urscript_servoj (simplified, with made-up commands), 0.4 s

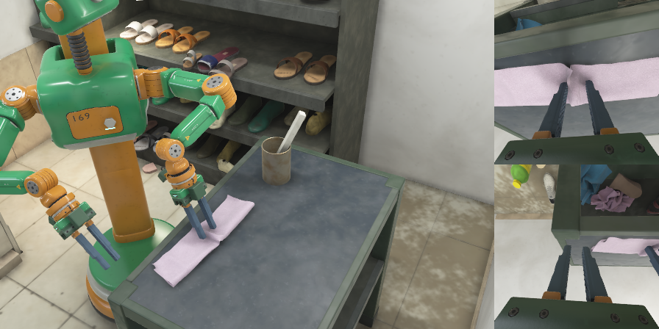R joints 66 30 -67 95 55 -57 23, 503 -1 57, 54 49 -68, -64 77 5, 18. L joints 104 46 -115 105 73 -76 102, 430 230 16, 30 24 -92, -64 77 -1, 30. Torso joints 547. Camera 1278 154 877, -77 17 -62, 25 97 -4
right: servoj([1.1490, 0.5152, -1.1616, 1.6518, 0.9626, -0.9944, 0.4052])
right: rq_move(196)
left: servoj([1.8138, 0.7948, -2.0093, 1.8258, 1.2716, -1.3298, 1.7840])
left: rq_move(160)
set_torso([0.547])

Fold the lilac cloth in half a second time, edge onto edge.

right: servoj([1.1502, 0.5133, -1.1617, 1.6484, 0.9640, -0.9947, 0.4036])
left: servoj([1.8077, 0.7921, -2.0117, 1.8225, 1.2643, -1.3249, 1.7877])
left: rq_move(146)
